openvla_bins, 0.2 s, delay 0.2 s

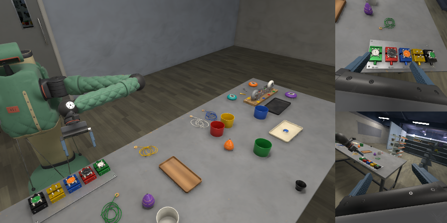R -1037 127 742, 94 21 -26, -28 11 -95, 110. L -402 175 950, 38 91 -19, -87 28 -41, 110. Base. Camera 768, -4 -84 -54

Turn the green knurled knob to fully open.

128 129 128 128 128 128 255 136 128 131 127 121 123 255 128 128 128
